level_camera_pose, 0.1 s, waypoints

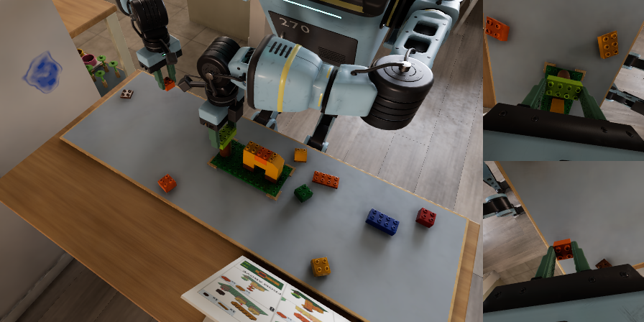R -215 594 694, 0 100 1, -68 1 -74, 30. L -38 566 473, -1 100 -1, 53 1 85, 62. Base. Camera 660, 1 82 57, 100 -1 0
R446649424500600501432501426030 L490642368499600499553501585062 B500500500

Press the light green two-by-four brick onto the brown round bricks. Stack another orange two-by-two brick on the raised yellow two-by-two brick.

R446649423500600501432501426000 L490644368499600499553501585052
